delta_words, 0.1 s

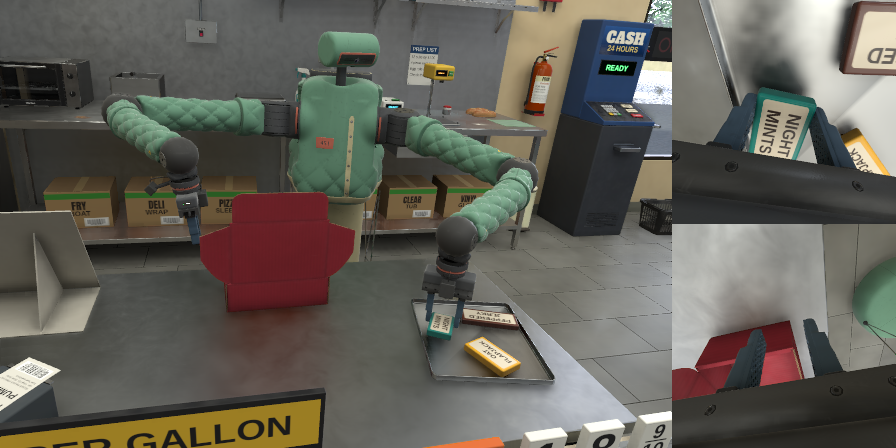R -323 510 1127, 13 99 3, -24 0 97, 40. L 287 610 960, 0 100 -1, 95 0 -32, 53. Base. Camera 1445, 2 38 93, 100 -6 0

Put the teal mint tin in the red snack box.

R right 0 L left 2 up 46 away 5 tipaway 0 close 2 B500500500
